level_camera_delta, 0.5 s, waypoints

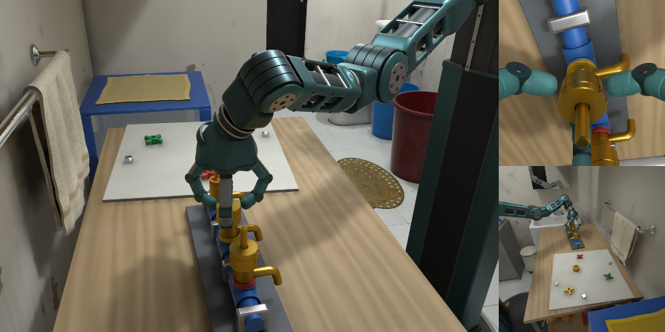R -33 404 611, 0 100 0, 86 0 -50, 47, tips 0 -32 136, 27 16 136, -27 16 136. Base. Camera 504, 0 46 89, 100 0 0

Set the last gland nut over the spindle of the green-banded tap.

R500442512500500500503t500499500i501501500m499501500 B500500500
